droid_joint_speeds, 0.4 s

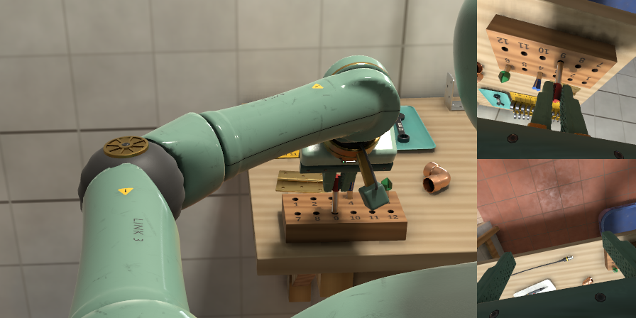R joints 139 33 -98 88 162 -126 99, 540 -176 260, 0 0 -100, 0 100 0, 110. L joints 105 12 -88 70 82 -87 88, 730 47 80, 58 0 -82, 0 100 0, 11. Torso joints 177. Camera -172 202 592, 88 -3 -47, -4 -100 -2

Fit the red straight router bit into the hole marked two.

[0.00, 0.00, 0.00, 0.00, 0.00, 0.00, 0.00, 0.00, 0.03, -0.04, 0.09, -0.30, 0.05, 0.07, -0.32, 1.00, 0.000]
